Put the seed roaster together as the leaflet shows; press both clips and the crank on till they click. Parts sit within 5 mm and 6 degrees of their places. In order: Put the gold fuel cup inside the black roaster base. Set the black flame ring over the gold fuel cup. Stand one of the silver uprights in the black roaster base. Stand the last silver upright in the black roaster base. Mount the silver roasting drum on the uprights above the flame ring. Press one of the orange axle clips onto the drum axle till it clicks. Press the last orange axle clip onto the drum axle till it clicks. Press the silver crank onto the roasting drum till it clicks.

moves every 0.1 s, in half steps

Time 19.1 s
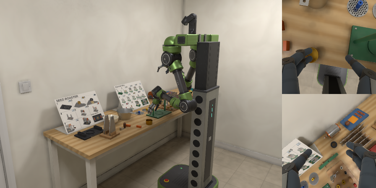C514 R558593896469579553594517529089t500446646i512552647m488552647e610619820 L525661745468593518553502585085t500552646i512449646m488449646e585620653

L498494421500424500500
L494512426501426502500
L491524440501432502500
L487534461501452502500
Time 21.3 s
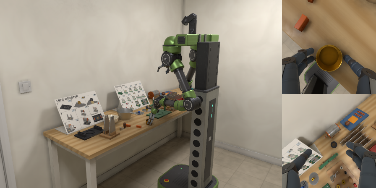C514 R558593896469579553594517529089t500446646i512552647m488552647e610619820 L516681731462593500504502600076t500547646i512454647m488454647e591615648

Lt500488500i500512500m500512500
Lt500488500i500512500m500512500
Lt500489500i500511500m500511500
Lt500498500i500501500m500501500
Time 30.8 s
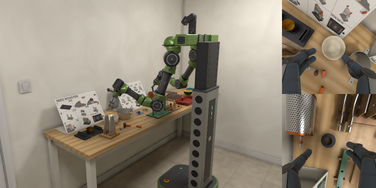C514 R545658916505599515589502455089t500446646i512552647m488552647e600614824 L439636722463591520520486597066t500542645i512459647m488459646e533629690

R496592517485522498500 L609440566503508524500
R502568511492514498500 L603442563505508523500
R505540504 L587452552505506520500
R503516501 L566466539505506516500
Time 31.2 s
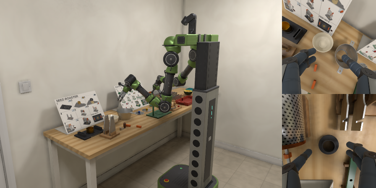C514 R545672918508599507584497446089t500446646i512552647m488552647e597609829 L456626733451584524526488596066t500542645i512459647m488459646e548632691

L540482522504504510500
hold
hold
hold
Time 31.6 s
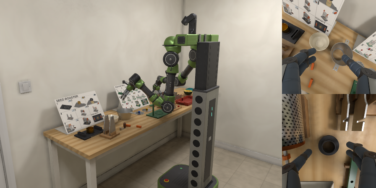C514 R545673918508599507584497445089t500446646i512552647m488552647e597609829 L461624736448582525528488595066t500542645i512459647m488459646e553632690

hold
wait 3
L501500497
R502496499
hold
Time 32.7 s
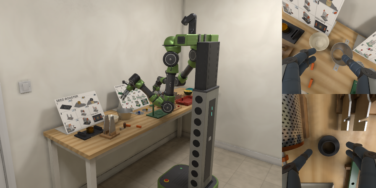C514 R545675918508599508584498445085t500449646i512551647m488551647e597609829 L461624736448582526528488595066t500542645i512459647m488459646e553632690

R501540497t500504500i500496500m500496500
R503534501t500500499i500499500m500499500
R503530501t500504500i500497500m500497500
R503518501t500501500i500499500m500499500
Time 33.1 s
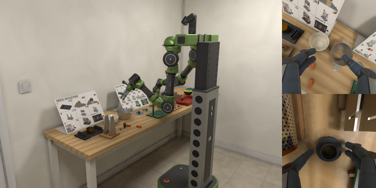C514 R545681918507599508584498445081t500451645i512549647m488549647e596608830 L461624736448582526528488595066t500542645i512459647m488459646e553632690

Rt500500501i500499500m500499500
Rt500499500i500501500m500501500
R501498497t500499500
Rt500508500i500491500m500491500
Rt500512500i500488500m500488500
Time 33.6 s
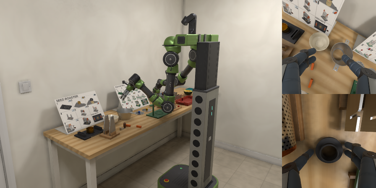C514 R545682919507599508584498445074t500453646i512545647m488545647e596608830 L461624736448582526528488595066t500542645i512459647m488459646e553632690

Ri500488500m500488500
Rt500501500i500499500m500499500
Rt500503500i500498500m500498500
Rt500507499i500496500m500496500
R502492499t500509499i500494500m500494500
R502480499t500510498i500492499m500492499
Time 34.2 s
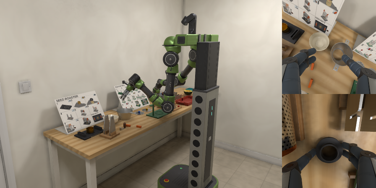C514 R545682918507599508584498445063t500460645i512540647m488540647e596608830 L461624736448582526528488595066t500542645i512459647m488459646e553632690

R502466499t500509499i500492499
R501456497m500491499
R501460497
R501474497
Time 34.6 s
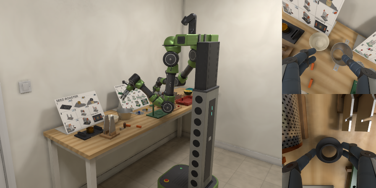C514 R545676918507599508584498445062t500460645i512539647m488539647e597609829 L461624736448582526528488595066t500542645i512459647m488459646e553632690

hold
hold
hold
R502478499
R502456499
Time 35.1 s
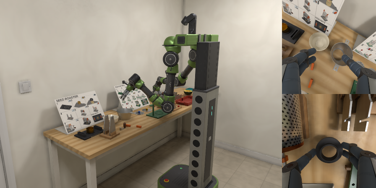C514 R545674919507599508584498445062t500460645i512539647m488539647e597609829 L461624736448582526528488595066t500542645i512459647m488459646e553632690

R502426499
R501406497
R501388497
R502380499
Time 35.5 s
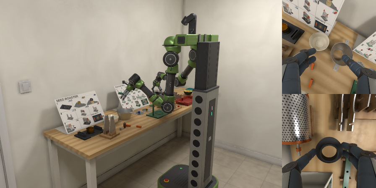C514 R545658918507599508584498445062t500460645i512539647m488539647e597610828 L461624736448582526528488595066t500542645i512459647m488459646e553632690

R502378499
R500382500
R501398497
R501420497
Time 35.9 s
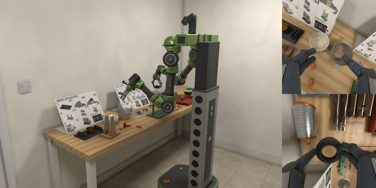C514 R545641919507599508584499445062t500460645i512539647m488539647e596607831 L461624736448582526528488595066t500542645i512459647m488459646e553632690

R501448497
hold
hold
hold
hold
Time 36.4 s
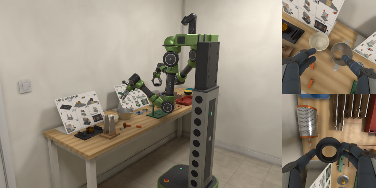C514 R545635919507599508584498445062t500460645i512539647m488539647e595606832 L461624736448582526528488595066t500542645i512459647m488459646e553632690

B500501500
B499504500
B498509500
B497515500
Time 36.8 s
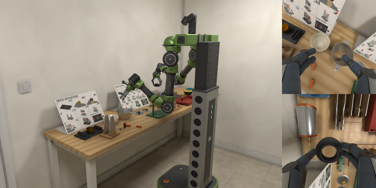C514 R544635917507599508584498445062t500460645i512539647m488539647e595606830 L460624734448582525528488595066t500542645i512459647m488459646e552632689

B496520500
B495524500
B494528501
B493533501
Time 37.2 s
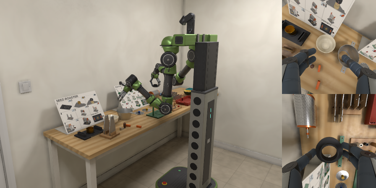C514 R538635906507599508584498446062t500460645i512539647m488539647e590606821 L455624724448582525527488595066t500542645i512459647m488459646e548632680

B493538500
B492542500
B491546501
R500496496 B490549501
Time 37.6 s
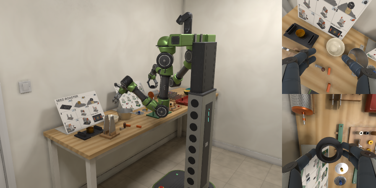C514 R529635890507599508584498446062t500460645i512539647m488539647e581606806 L446624707448582525527488595066t500542645i512459647m488459646e539632664

B489553501
B488557501
B488560501
B488562500
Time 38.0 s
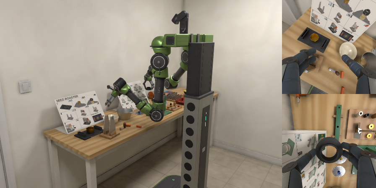C514 R517635868507599508584498446062t500460645i512539647m488539647e569606784 L434624684448582525527488595066t500542645i512459647m488459646e528632642

L500500496 B487565501
B486568501
B486570501
B486571501
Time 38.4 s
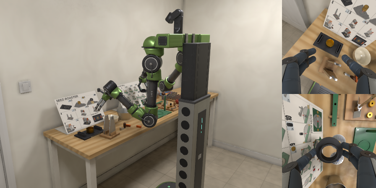C514 R502635841507599508584498446062t500460645i512539647m488539647e555606758 L420624658448582525527488595066t500542645i512459647m488459646e514632616

B486572501
B485573501
B485574501
B485575501
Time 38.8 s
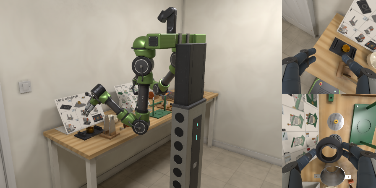C514 R487635812507599508584498446062t500460645i512539647m488539647e540606730 L405624629448582525527488596066t500542645i512459647m488459646e499632588

B485575501
B485574501
B485573501
B485573501
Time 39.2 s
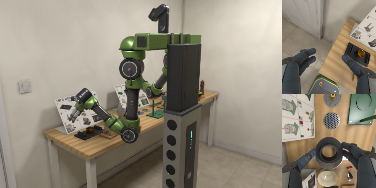C514 R471635783507599508585498447062t500460645i512539647m488539647e525606701 L390624599448582525526487596066t500542645i512459647m488459646e484632559

B486572501
B486570500
B487568500
B487566501
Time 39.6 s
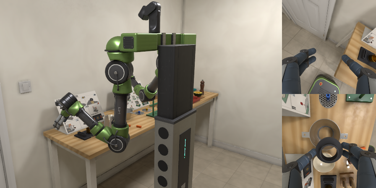C514 R457635756507599508585498447062t500460645i512539647m488539647e510606674 L376624572448582525526487596066t500542645i512459647m488459646e470632531

B487563501
B487561501
B488558501
B489554501
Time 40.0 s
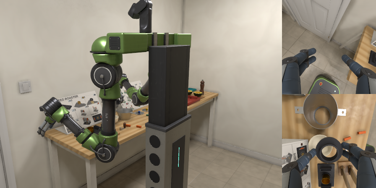C514 R444635732507599508585498447062t500460645i512539647m488539647e498606650 L364624548448582525526487596066t500542645i512459647m488459646e458632507

B490550501
B491547500
B492543500
B492539500
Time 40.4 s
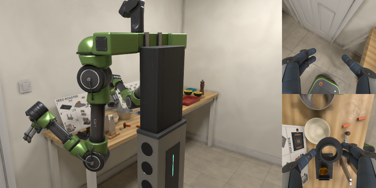C514 R434635715507599508585498447062t500460645i512539647m488539647e488606631 L354624530448582525526487596066t500542645i512459647m488459646e448632489

B493535501
B494530501
B495525500
B496521500
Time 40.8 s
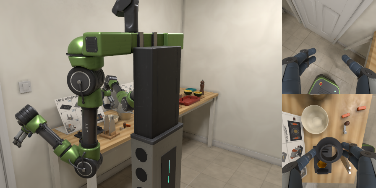C514 R429635703507599508585498447062t500460645i512539647m488539647e481606619 L349624519448582525526487596066t500542645i512459647m488459646e442632476

B497516500
B498511500
B498506500
hold
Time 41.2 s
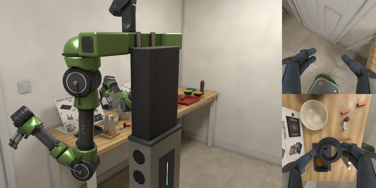C514 R426635699507599508585498447062t500460645i512539647m488539647e479606614 L347624515448582525526487596066t500542645i512459647m488459646e440632472

hold
hold
hold
hold
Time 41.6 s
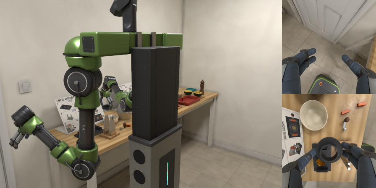C514 R427635700507599508585498447062t500460645i512539647m488539647e479606614 L347624515448582525526488596066t500542645i512459647m488459646e440632472

hold
hold
hold
hold
R485498486500490500500
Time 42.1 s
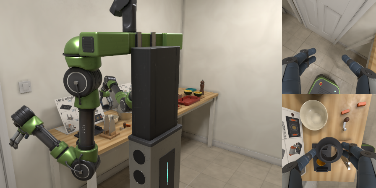C514 R427635700507599508585498447062t500460645i512539647m488539647e479606614 L347624515448582525526488596066t500542645i512459647m488459646e440632472

R464500470500480500500
R435508450500472500500
R413518435500468500500
R401532426500466500500
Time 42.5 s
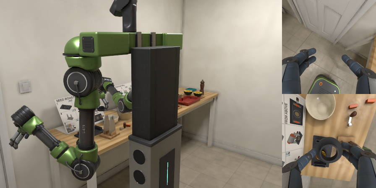C514 R416637692506599509592498462062t500460645i512539647m488539647e476606612 L347624515448582525526488596066t500542645i512459647m488459646e440632472

R399546423500466500500
R407566430500468500500
R418582437500472500500
R439598452498476501500
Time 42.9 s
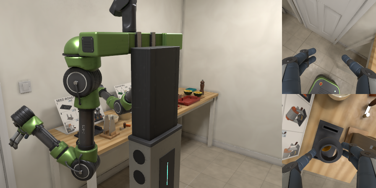C514 R400649680505599510598497479062t500460645i512539647m488539647e470607607 L347624515448582525526488596066t500542645i512459647m488459646e440632472

R459606466498480501500
R480594482
R492572491501494502500
R500542496
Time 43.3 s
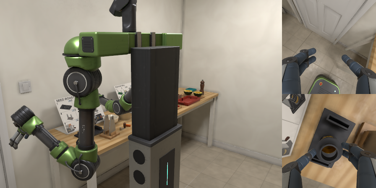C514 R395665677504599509599497486062t500460645i512539647m488539647e469607605 L347624515448582525526488596066t500542645i512459647m488459646e440632472

R502518496501498502500
hold
hold
hold
R499508503
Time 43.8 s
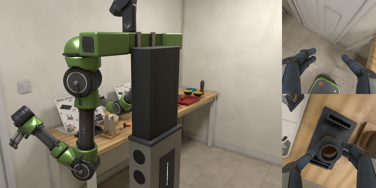C514 R395667677503599510599498487062t500460645i512539647m488539647e469607605 L347624515448582525526488596066t500542645i512459647m488459646e440632472

R500518504502500499500
R500526504
R501526502
R499522498
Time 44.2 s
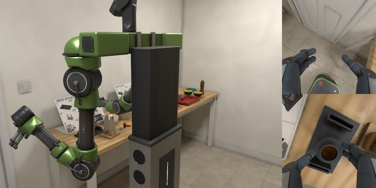C514 R395671678504599510599497487062t500460645i512539647m488539647e468606606 L347624515448582525526488596066t500542645i512459647m488459646e440632472

R501516497
R501508497
hold
hold
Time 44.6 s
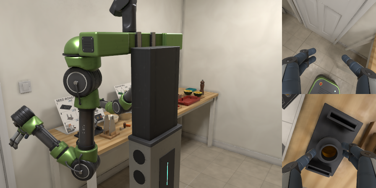C514 R395673678504599510599497487062t500460645i512539647m488539647e468606606 L347624515448582525526488596066t500542645i512459647m488459646e440632472

R502498499
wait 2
Rt500504500i500496500m500496500
Rt500501500i500500501m500500501
Rt500499500i500502500m500502500
Rt500497500i500503500m500503500
Rt500496500i500504500m500504500
Rt500493500i500506500m500506500
hold
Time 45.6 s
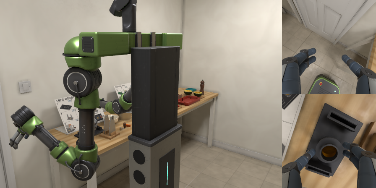C514 R395673678504599511599497487072t500455645i512544647m488544647e468606606 L347624515448582525526488596066t500542645i512459647m488459646e440632472

hold
hold
hold
R502486496
R501464495
